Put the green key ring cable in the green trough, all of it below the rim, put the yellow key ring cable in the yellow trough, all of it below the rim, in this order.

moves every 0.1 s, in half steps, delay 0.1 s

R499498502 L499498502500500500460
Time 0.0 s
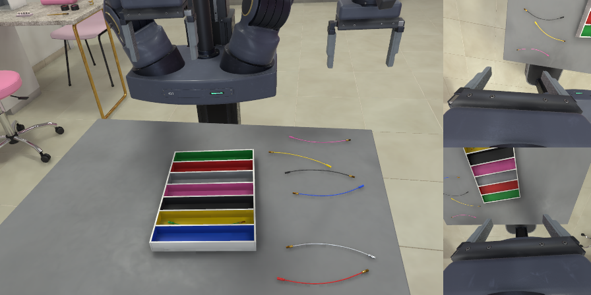C535 R469564425500600500401500513110e430489491 L569580436500600500401500513110e558487505

R489498507 L488502493500492500460
R473500517 L472508476500482500460
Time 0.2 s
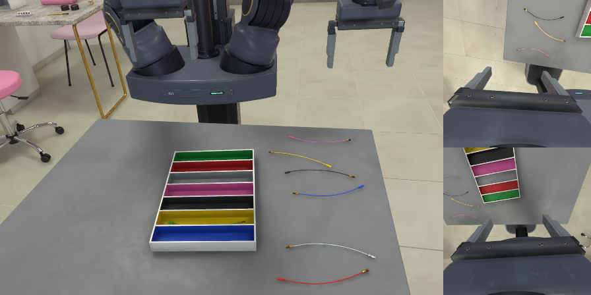C535 R469564425500600500401500513110e430489491 L569580435500600500401500512110e558487505

R451500526 L451514458500470500500
R434498534 L435520441500458500460
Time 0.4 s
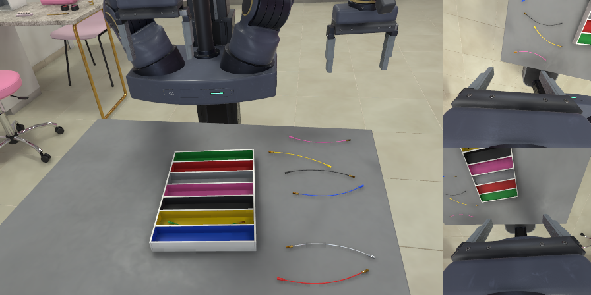C535 R465564427500600500401500513110e428488493 L565582432500600501400500503093e558488503

R429498537 L427524435500452498460
R431498539 L424524430498450499460
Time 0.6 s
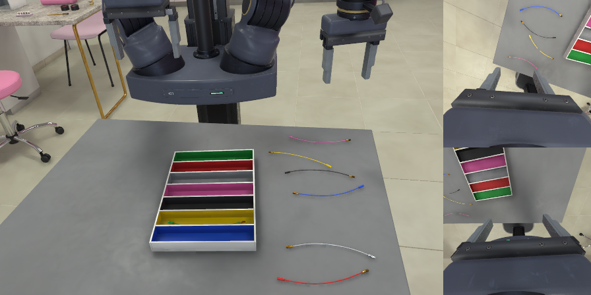C535 R458564431500600500401500513110e424487497 L558584425500600501401500486064e558489496

R444498532 L422524430498450500460
R456498525 L422526430498448500467
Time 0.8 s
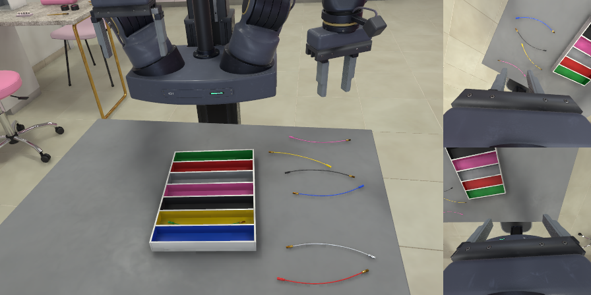C535 R452564434500600500401500513110e419485502 L552586419501600500404501473043e557491488

R475500514 L424526430498448500500
L424526430498448500500
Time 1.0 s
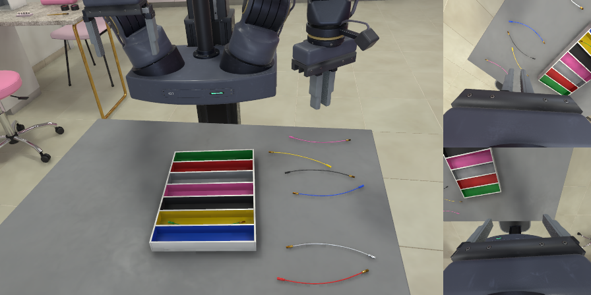C535 R447564436500600500401500513110e416485505 L542590409501600500413501451009e555494480

R499498502 L426524431500450500500
L424524430500450500500
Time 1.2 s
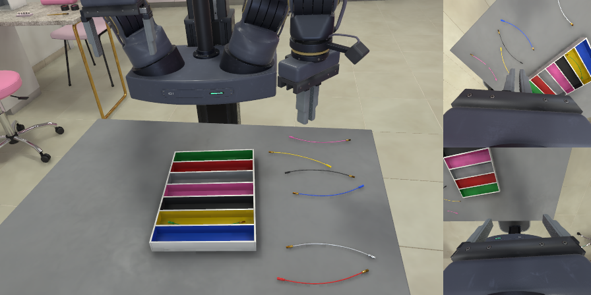C535 R446564437500600500401500513110e415485506 L536592404500600500421500439009e550497471

L424526430498448500500
L424526431498448500500
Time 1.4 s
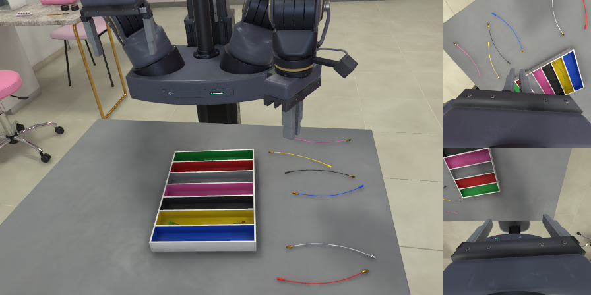C535 R446564437500600500401500513110e415485506 L525596394500600501437501422009e545501463

L424526431498450500500
L424528430498450500500
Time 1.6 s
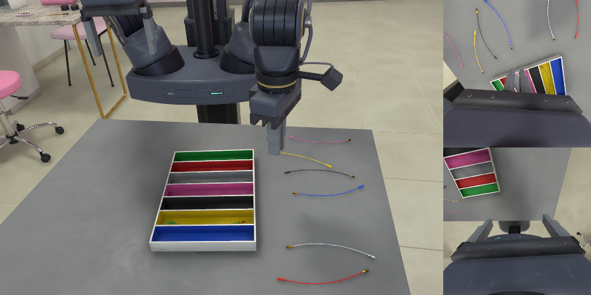C535 R446564437500600500401500513110e415485506 L517599386500600501453501412009e538505456

L429538434498450500500
L439550442498454500500
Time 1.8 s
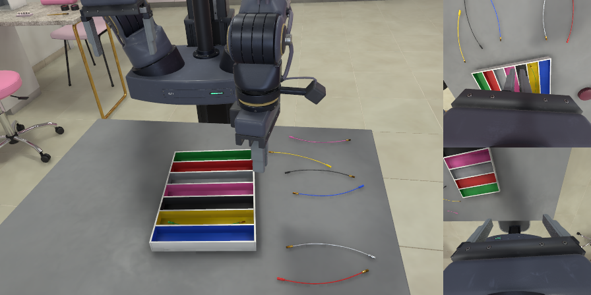C535 R446564437500600500401500513110e415485506 L509602378500600501471501404009e531512450

L457552459498466500500
L474544475498478500500
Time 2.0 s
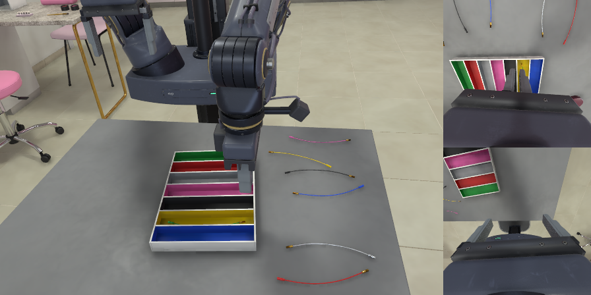C535 R446564437500600500401500513110e415485506 L504607374500600501483501401009e524519444

L487528489498488500500
L495510497
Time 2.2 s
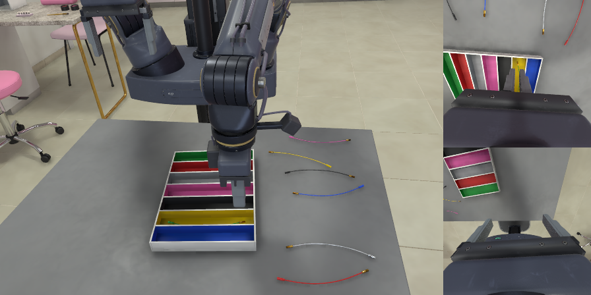C535 R446564437500600500401500513110e415485506 L501613370500600501493501400009e521525441

hold
L500498502500500500500
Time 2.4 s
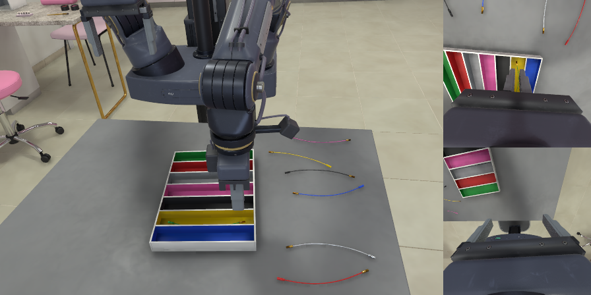C535 R446564437500600500401500513110e415485506 L500613370500600500494500400009e520526440

hold
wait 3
R501498504 L501496504
